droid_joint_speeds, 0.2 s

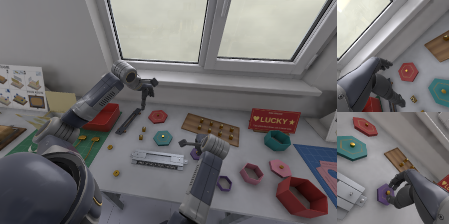R joints -84 54 80 96 -40 -67 -23, 483 35 41, 0 0 -100, 96 28 0, 20, tips 15 29 124, 23 65 126, 6 64 125, -10 41 66, -22 39 59. L joints 61 75 -63 91 57 -83 26, 558 347 199, 0 0 -100, -99 -10 0, 96, tips 15 12 123, 21 -106 124, 4 -106 125, -13 -107 122, -28 -104 102. Torso joints 497. Base. Camera 110 36 605, 68 29 -67, 40 -92 0

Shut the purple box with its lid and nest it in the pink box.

[-0.04, -0.08, 0.06, -0.04, 0.07, 0.08, 0.04, 0.90, 0.000, 0.017, 0.000, 0.000, -0.023, 0.000, 0.000, -0.018, 0.000, 0.000, 0.000, 0.000, 0.000, 0.000, 0.000, 0.00, 0.00, 0.00, 0.00, 0.00, 0.00, 0.00, 0.00, 0.000, 0.000, 0.000, 0.000, 0.000, 0.000, 0.000, 0.000, 0.000, 0.000, 0.000, 0.000, 0.000, 0.000, 0.000, 0.000, 0.000, 0.000, 0.00]
